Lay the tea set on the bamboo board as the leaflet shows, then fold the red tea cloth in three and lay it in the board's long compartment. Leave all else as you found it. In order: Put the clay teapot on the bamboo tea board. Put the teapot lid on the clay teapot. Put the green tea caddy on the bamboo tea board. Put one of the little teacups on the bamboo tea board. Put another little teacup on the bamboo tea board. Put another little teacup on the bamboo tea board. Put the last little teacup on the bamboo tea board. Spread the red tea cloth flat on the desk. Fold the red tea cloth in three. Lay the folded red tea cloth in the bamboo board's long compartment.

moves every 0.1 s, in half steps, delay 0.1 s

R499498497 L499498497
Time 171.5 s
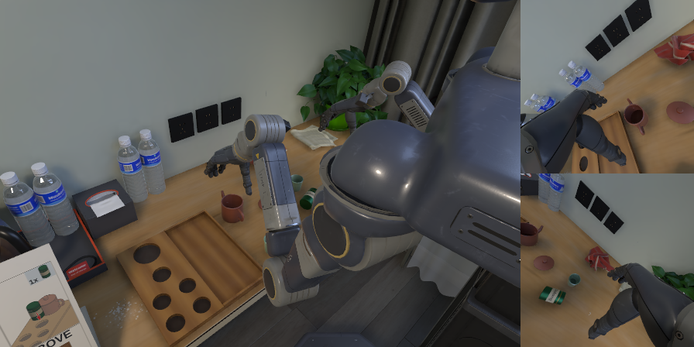C537 R567621462500600499428501569096t515488623i521606624m504606625r487607622l472604602e642622430 L490633415500600500572500431096t515512623i521394624m504394625r487393622l472396602e523635342

E509498
E531492
L502500496 E562483
E594474
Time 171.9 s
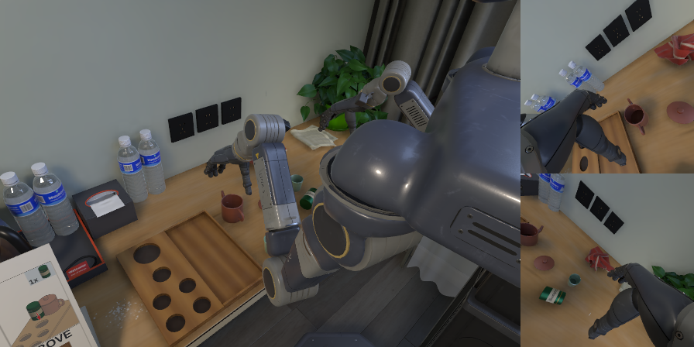C537 R567621462500600499428501569096t515488623i521606624m504606625r487607622l472604602e642621430 L490633415500600500572500431096t515512623i521394624m504394625r487393622l472396602e522635342

E621467
E638463
E642462
E634464
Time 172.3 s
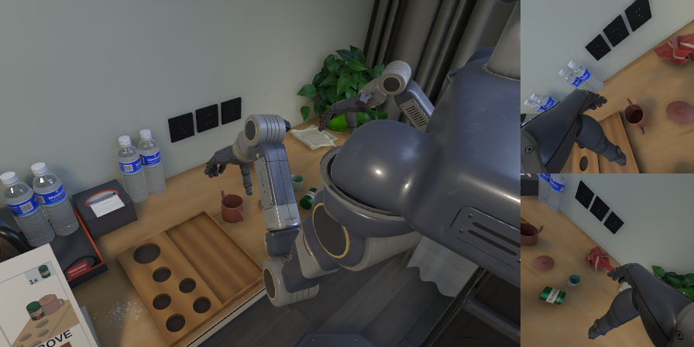C537 R567621462500600499428501569096t515488623i521606624m504606625r487607622l472604602e642621430 L490633415500600500572500431096t515512623i521394624m504394625r487393622l472396602e523635342

E614469
E584478
E549487
hold
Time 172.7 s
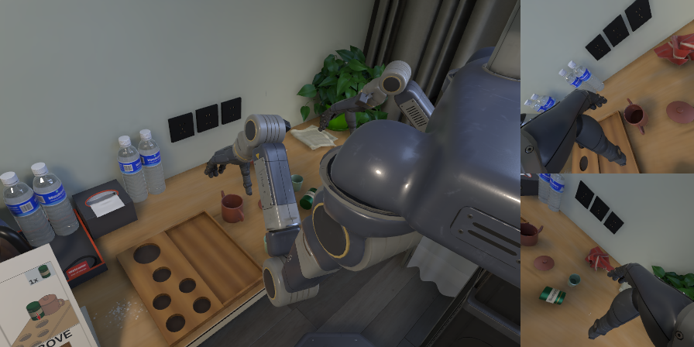C537 R567621462500600499428501569096t515488623i521606624m504606625r487607622l472604602e642621430 L490633415500600500572500431096t515512623i521394624m504394625r487393622l472396602e523635342

hold
hold
hold
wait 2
B500499500
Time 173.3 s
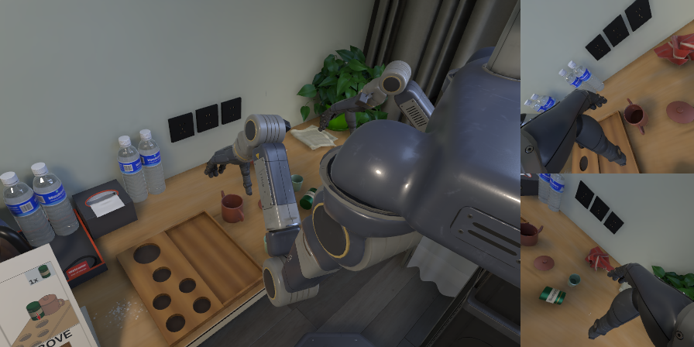C537 R567621462500600499428501569096t515488623i521606624m504606625r487607622l472604602e642621430 L490633415500600500572500431096t515512623i521394624m504394625r487393622l472396602e523635342

B503492500
B508480500
L502500504 B513466500
B516455500
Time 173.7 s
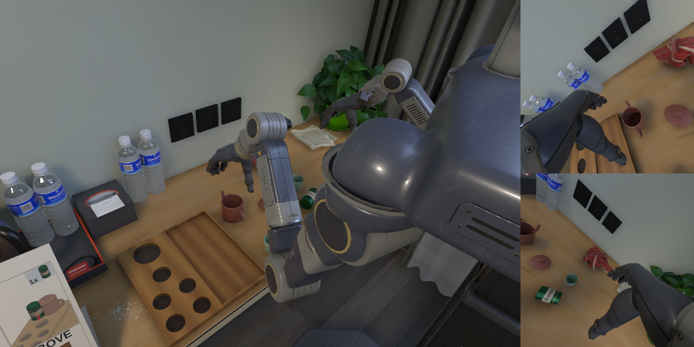C537 R568621466500600500428500569096t515488623i521606624m504606625r487607622l472604602e644621434 L491633420500600501572500431096t515512623i521394624m504394625r487393622l472396602e524635346

R508504508 B519448500
B520444499
B520445499
B519449500
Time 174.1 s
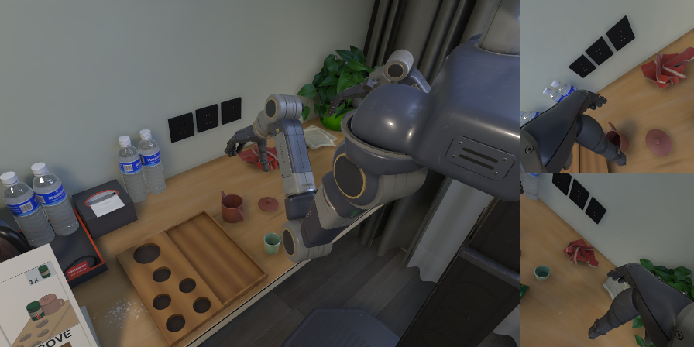C537 R578622487500600499428501569096t515488623i521606624m504606625r487607622l472604602e653621455 L501633441500600500572500431096t515512623i521394624m504394625r487393622l472396602e533635368

B516456500
B512466500
B508478500
hold
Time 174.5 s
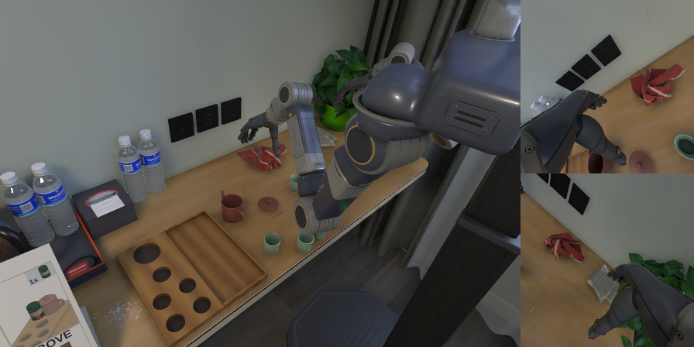C537 R587622508500600499428501569096t515488623i521606624m504606625r487607622l472604602e662622474 L510633462500600499572500431096t515512623i521394624m504394625r487393622l472396602e542635387

hold
hold
hold
hold
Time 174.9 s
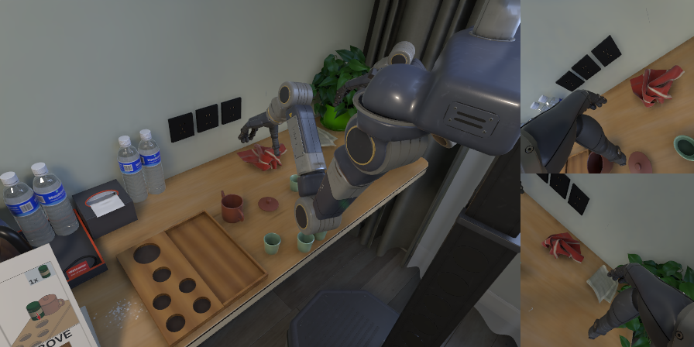C537 R587621507500600500428500569096t515488623i521606624m504606625r487607622l472604602e662621476 L510633461500600500572500431096t515512623i521394624m504394625r487393622l472396602e543635388

hold
hold
R500498496
hold
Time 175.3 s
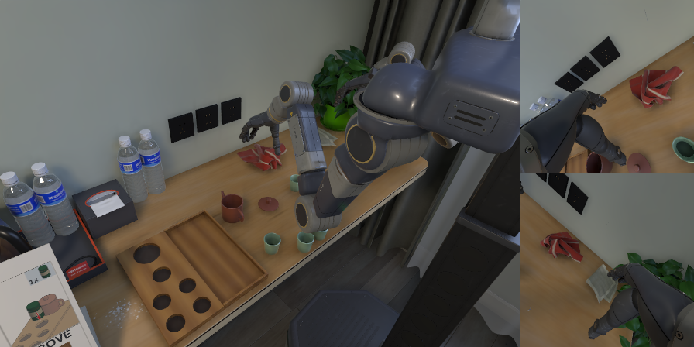C537 R588621508500600499428501569096t515488623i521606624m504606625r487607622l472604602e663622476 L510633462500600500572500431096t515512623i521394624m504394625r487393622l472396602e543635389

hold
E498501
E481509
E453523
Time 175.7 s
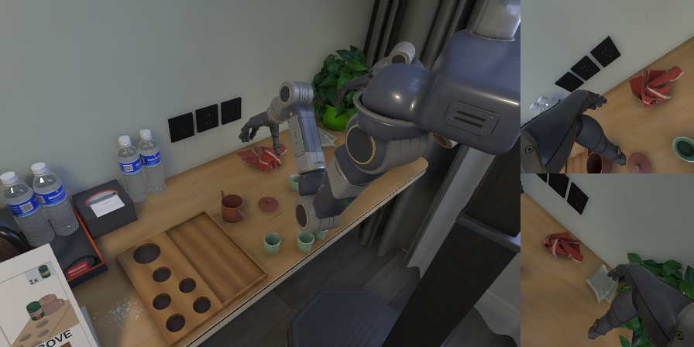C537 R588621508500600499428501569096t515488623i521606624m504606625r487607622l472604602e663622476 L510633462500600500572500431096t515512623i521394624m504394625r487393622l472396602e543635389

E423538
E405546
E409544
E433532
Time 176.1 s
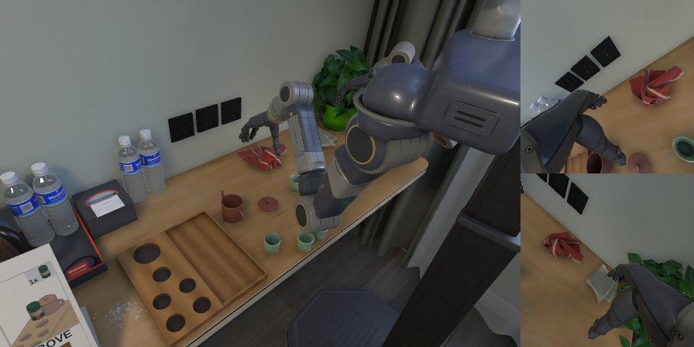C537 R588621508500600499428501569096t515488623i521606624m504606625r487607622l472604602e663622476 L510633462500600500572500431096t515512623i521394624m504394625r487393622l472396602e543635389

hold
hold
hold
hold
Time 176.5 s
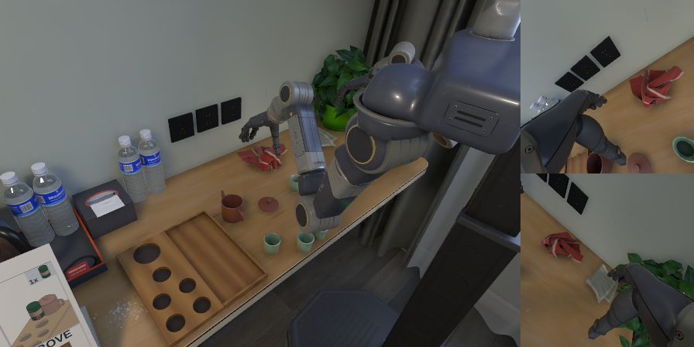C537 R588621508500600499428501569096t515488623i521606624m504606625r487607622l472604602e663622476 L510633462500600500572500431096t515512623i521394624m504394625r487393622l472396602e543635389

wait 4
Li501500500r500511501l500502501
Li502500500m501500500r500542494l502524507
Li502500500m502500500r502563467l506554496
Lr503550448l507560468
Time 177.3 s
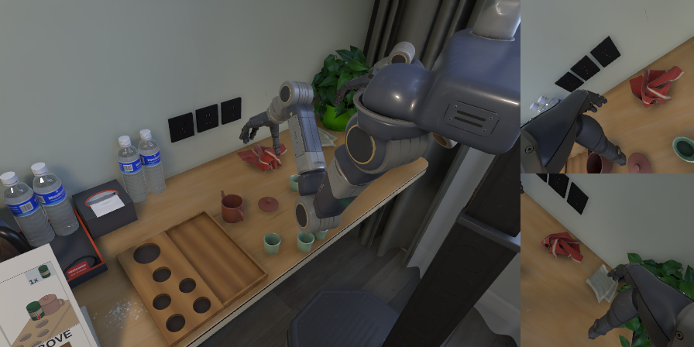C537 R588621508500600499428501569096t515488623i521606624m504606625r487607622l472604602e663622476 L510633462500600500572500431096t515512623i522395624m504394625r487411622l472403606e543635389

Ll505538455
Ll501511465
Ll500500486
Lt500499500i500502501m500501500r500499495l500499494
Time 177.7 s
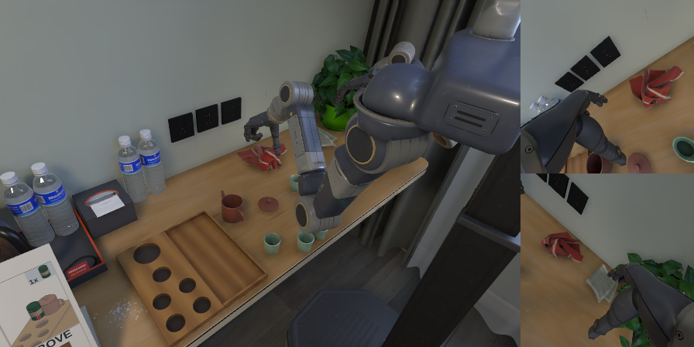C537 R588621508500600499428501569096t515488623i521606624m504606625r487607622l472604602e663622476 L510633462500600500572500431096t515512623i523394624m506394625r490461571l479462566e543635389

L497498495500504500500t500495501i500508501m500505500
L493498488500510500500
L489500479500518500500t500493501m500505500
L483500473500526500500t500497501i501499500m501500500
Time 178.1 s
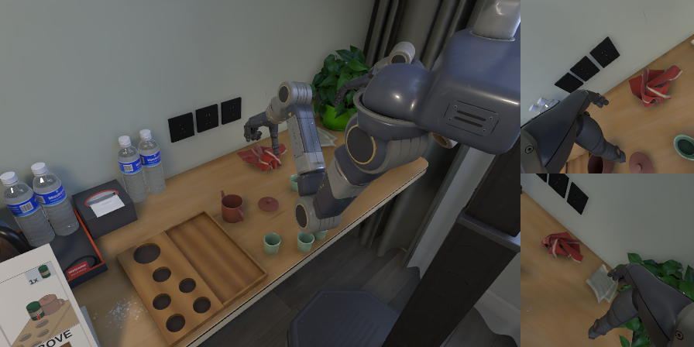C537 R588621508500600499428501569096t515488623i521606624m504606625r487607622l472604602e663622476 L510633462500600500570500429095t515509624i523400626m506397625r490460567l478461560e543635388

L478498467502532499500t500491502i500503501m500504501r500500499l500499499
L476498463502536499500t500499500i500501500m500503500r499500500
L478498462500538500500t500493501i500504500m500504500r500500499
L478500462500538500500t500486501i500507501m500507500r500500497l501500498
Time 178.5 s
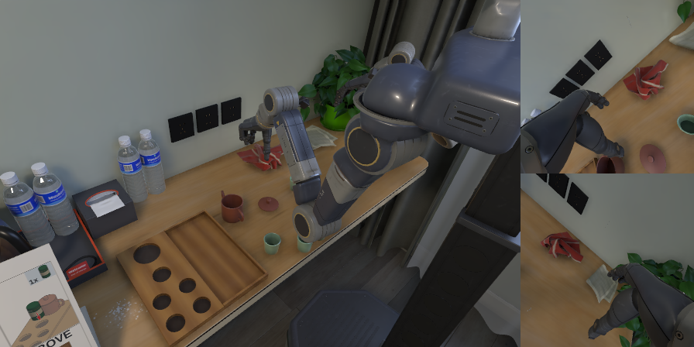C537 R588621508500600499428501569096t515488623i521606624m504606625r487607622l472604602e663622476 L505633455500600500551500414083t515501625i523404626m506402626r490460566l478461559e542636384

L476500463500538500500t501479500i500510501m500510500l501500497
L475500461500538500500t500507499i500496500m500498500r500500501l500500501
L475498461500536500500t500515498i500492499l500500502
L476498463500536500500
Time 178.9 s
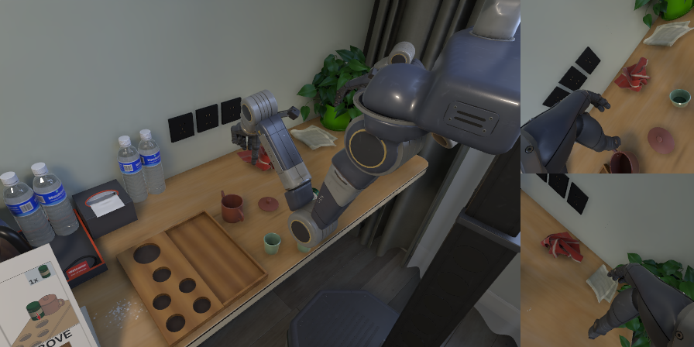C537 R588621508500600499428501569096t515488623i521606624m504606625r487607622l472604602e663622476 L501633448500600500527500404060t516486626i523412627m506410626r490460563l479460557e539636381

L476500463500538500500
L478500462500538500500
L478504462500538500500
L476510463500538500500
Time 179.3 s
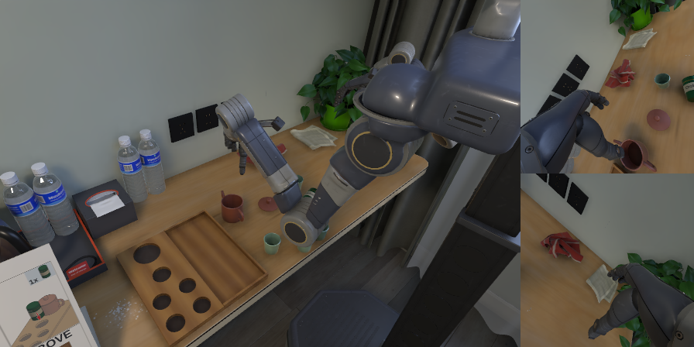C537 R587621508500600499428501569096t515488623i521606624m504606625r487607622l472604602e663622476 L495633439500600500496500400086t515503624i523403626m506403626r490460566l479461559e534635381

L476526463500536500500
L476548463500536500500
L482566471500530500500
L490576481500518500500
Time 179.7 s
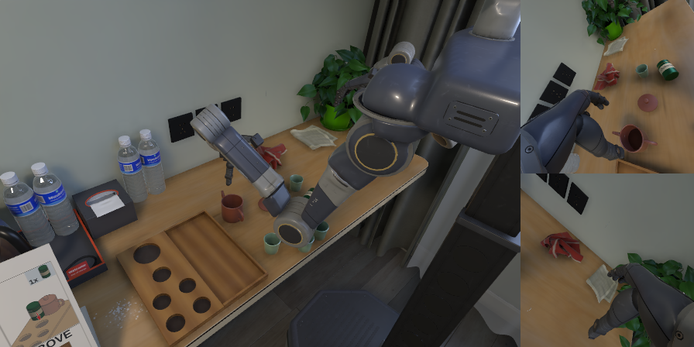C537 R587621508500600499428501569096t515488623i521606624m504606625r487607622l472604602e663622476 L489639431500600500468500405086t515503624i523403626m506403626r490460566l479461559e530634379

L496566488500508500500
L500548496
L502526499
hold
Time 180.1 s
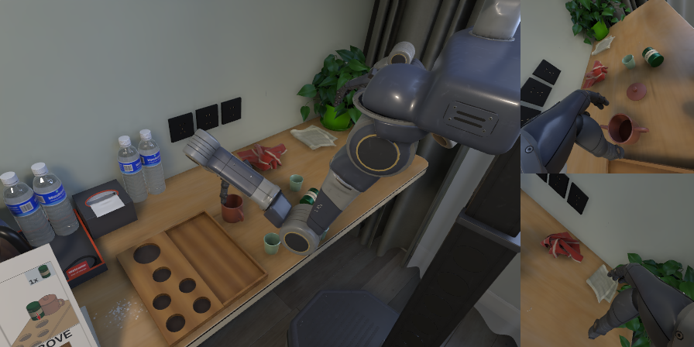C537 R587621508500600499428501569096t515488623i521606624m504606625r487607622l472604602e663622476 L488653429501600500459501409086t515503624i523403626m506403626r490460566l479461559e533636376

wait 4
L501498497
hold
hold
L501514497
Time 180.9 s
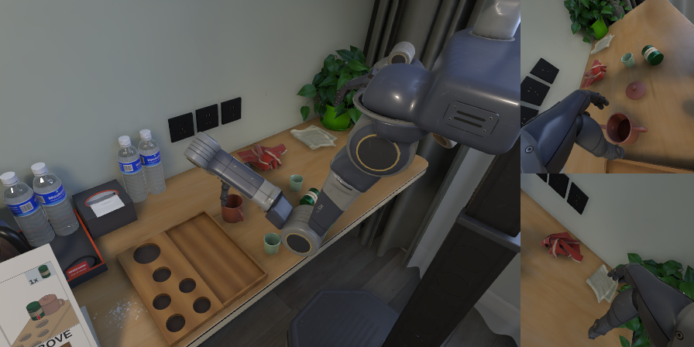C537 R587621508500600499428501569096t515488623i521606624m504606625r487607622l472604602e663622476 L488654429500600500460500408086t515503624i523403626m506403626r490460566l479461559e534636375

L501530497
L501540497
L499542498
L499538498
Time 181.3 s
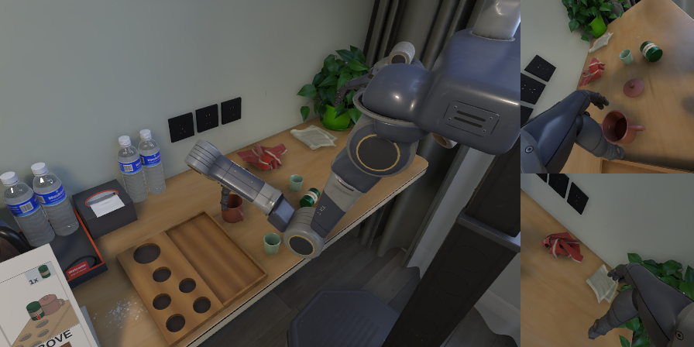C537 R587621508500600499428501569096t515488623i521606624m504606625r487607622l472604602e663622476 L488659429500600500460500408086t515503624i523403626m506403626r490460566l479461559e536637374

L501530497
L502514499
hold
hold
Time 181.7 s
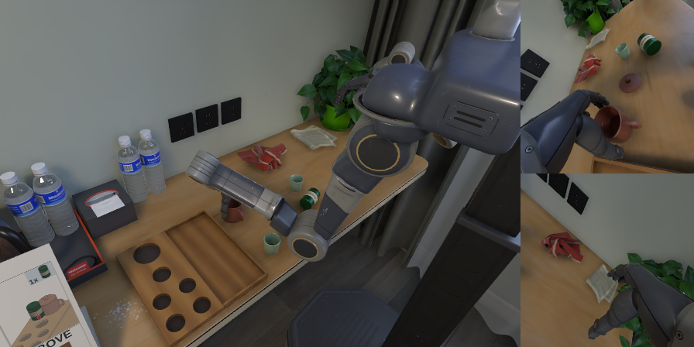C537 R587621508500600499428501569096t515488623i521606624m504606625r487607622l472604602e663622476 L488666429501600500460500408086t515503624i523403626m506403626r490460566l479461559e538638373

L501500497
Lt500495500i500503500m500504500
Li500504500
Lt500495500m500504500
Lt500495500i500503500m500505500
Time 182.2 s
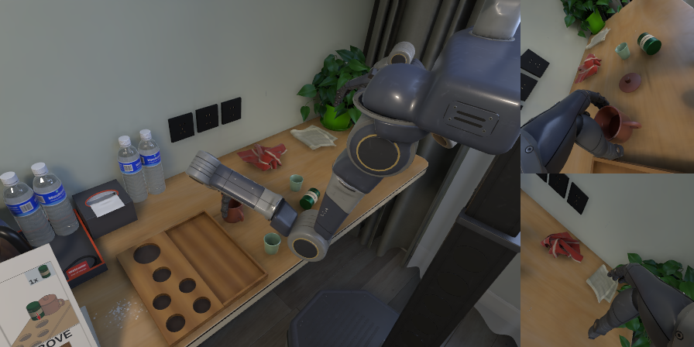C537 R587621508500600499428501569096t515488623i521606624m504606625r487607622l472604602e663622476 L488666429500600500460500408081t515501624i523404626m506405626r490460566l479461559e538638373

Lt499495500i500503500m500505500
Lt499495500i500503500m500505500
Lt500495500i500503500m500505500
Lt500496500i500503500m500505500
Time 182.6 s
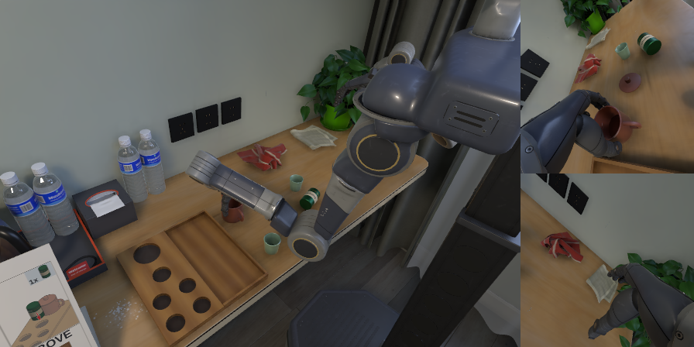C537 R587621508500600499428501569096t515488623i521606624m504606625r487607622l472604602e663622476 L488666429500600500460500408069t515494624i523409626m506411626r490460566l479461559e538638373

Lt500496500i500504500m500505500
Lt500501500m500500499
Li500504500m500499500
Li500504500
Lt500499500i500499500m500501500
Lt500489500i500503500m500505499r500500499l500500499
Lt501480499i500507500m500509499r500500497l500500497
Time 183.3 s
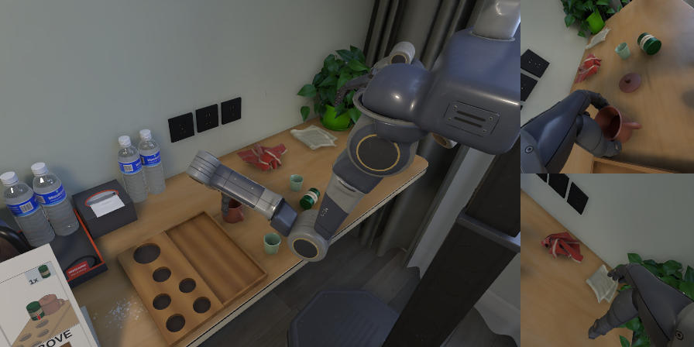C537 R587621508500600499428501569096t515488623i521606624m504606625r487607622l472604602e663622476 L488666429500600500460500408064t515493624i523414626m506414625r490460566l479461559e538638373

Lt501476497i499511499m500511498l501500497
L502496499m500512498r500500497
L500480500t501477497i499513499m500513498r500500497l501499498
L498464496501498502500l500499498
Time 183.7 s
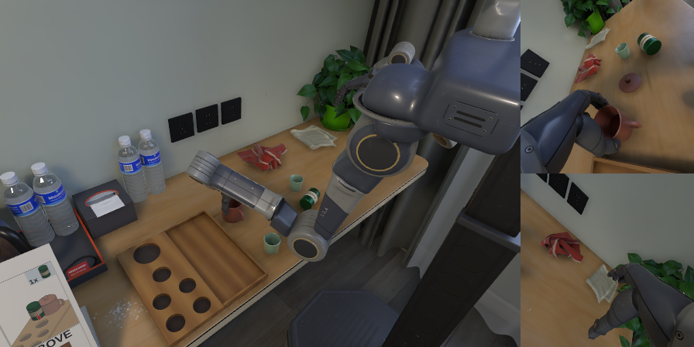C537 R587621508500600499428501569096t515488623i521606624m504606625r487607622l472604602e663622476 L488666429501600500460500408060t515490624i524414625m506414625r490460562l479460556e538638373

L487456489501490502500r500500497l500500498
L475456479500480500500t502477497l500500498
L467470472500470500500r500499497l500499498
L463488468500466500500
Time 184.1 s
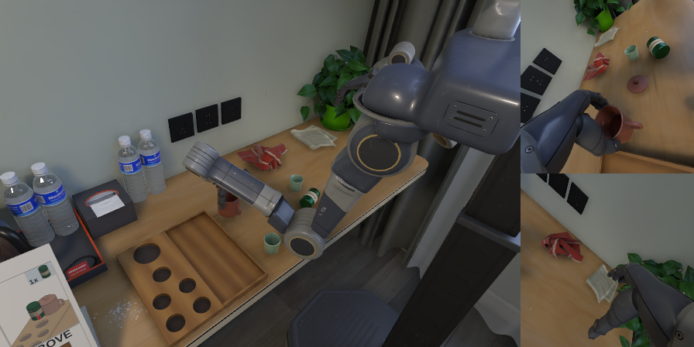C537 R588621508500600499428501569096t515488623i521606624m504606625r487607622l472604602e663622476 L485658427500600500467500406059t515490625i524415625m506416625r490460559l479460554e536637374

L460498467500464500500
L457500466500464500500r500499498l500499498
L459498465500464500500
L459498465500464500500
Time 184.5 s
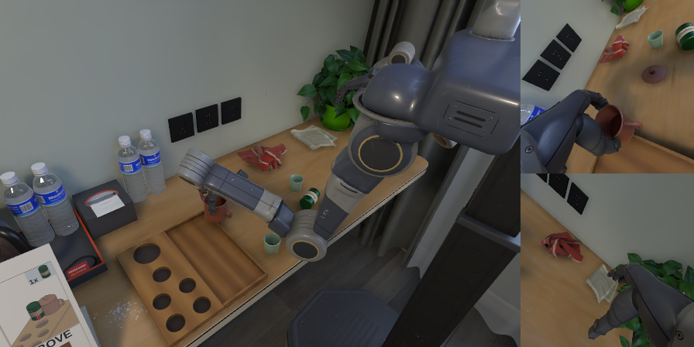C537 R587621508500600499428501569096t515488623i521606624m504606625r487607622l472604602e663622476 L475657419500600500497500400059t515490625i524415625m506416625r490458557l478458551e536637373

L460498467500464500500r499499499
L460498467500464500500
L457498466498464501500
L458498468498464501500
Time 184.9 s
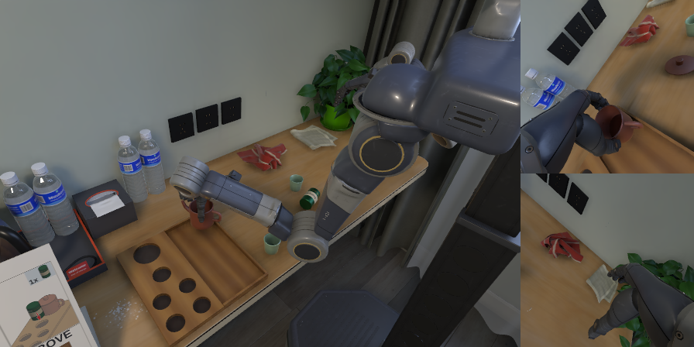C537 R587621508500600499428501569096t515488623i521606624m504606625r487607622l472604602e663622476 L465657412500600500525500403059t515490625i524415625m506416625r490458556l478458551e536637372

L460498467501462502500
L459498465501462502500
L459498465500464500500
L460496467500464500500
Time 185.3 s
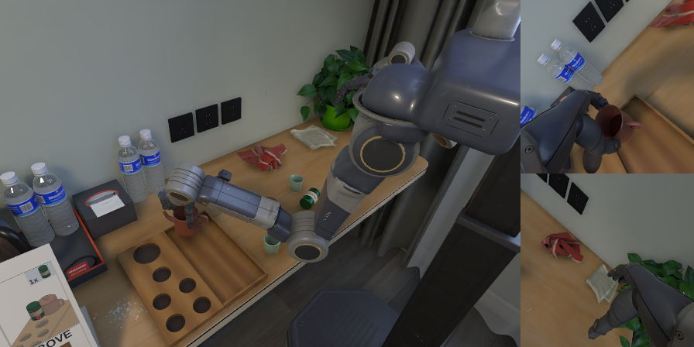C537 R587621508500600499428501569096t515488623i521606624m504606625r487607622l472604602e663622476 L457657405500600500548500412059t515490625i524415625m506416625r490457556l478458551e536637372

L460498467500464500500
L458498468498464501500
L458498468499464503500
L460496467501464502500
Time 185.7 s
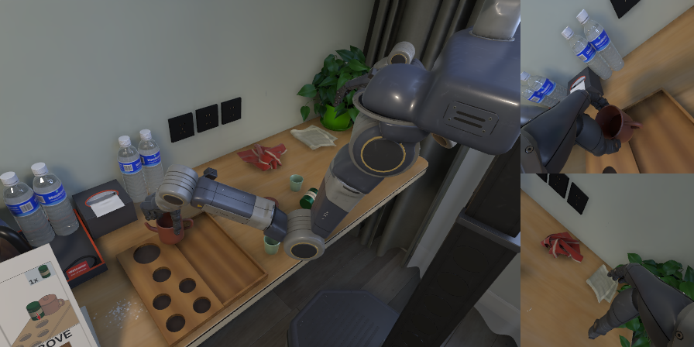C537 R587621508500600499428501569096t515488623i521606624m504606625r487607622l472604602e663622476 L448657398501600500570500429059t515490625i524415625m506416625r490457556l478458551e533636372

L462498466500464500500
L460498467500464500500
L464500470500468500500
L471502475498474501500
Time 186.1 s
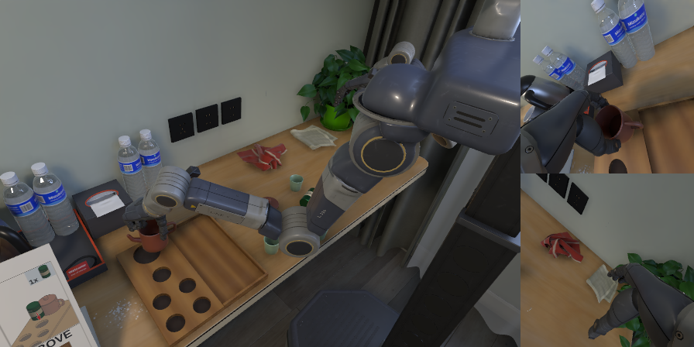C537 R587621508500600499428501569096t515488623i521606624m504606625r487607622l472604602e663622476 L438657391500600500587500451059t515490625i524415625m506416625r490457556l478458551e530635373

L480506483499482503500
L488512490501488502500
L496510493500494500500
L501502497
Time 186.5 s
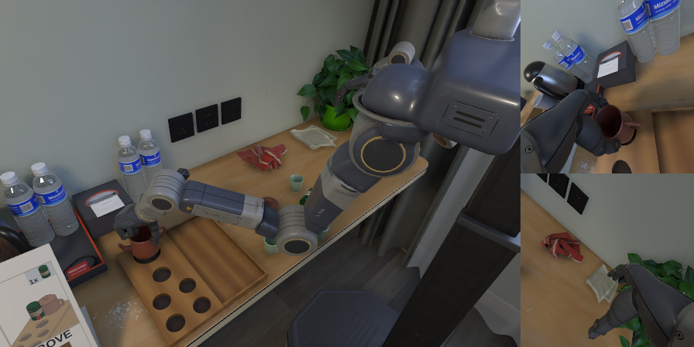C537 R587621508500600499428501569096t515488623i521606624m504606625r487607622l472604602e663622476 L433659387500600500594500465059t515490625i524415625m506416625r490457556l478458551e529635374

hold
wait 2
L502498499501498502500
L503500496503494501500
L503500496504492498500
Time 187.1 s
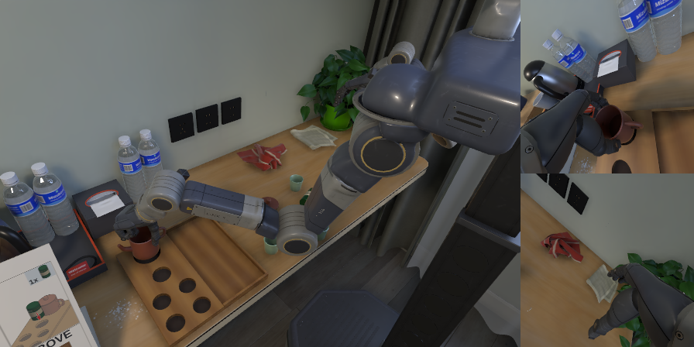C537 R587621508500600499428501569096t515488623i521606624m504606625r487607622l472604602e663622476 L433659387500600500594500466059t515490625i524415625m506416625r490457556l478458551e529635374

L503500496503492501500
L503500496503492501500
L503500496503494501500
L503504496503494501500
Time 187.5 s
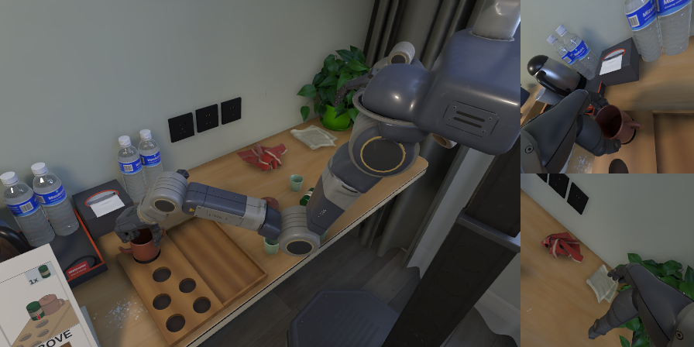C537 R587621508500600499428501569096t515488623i521606624m504606625r487607622l472604602e663622476 L433660386500600502596501472059t515490625i524415625m506416625r490457556l478458551e530635374

L503512496502494499500
L502518499
L502518499
L502510499
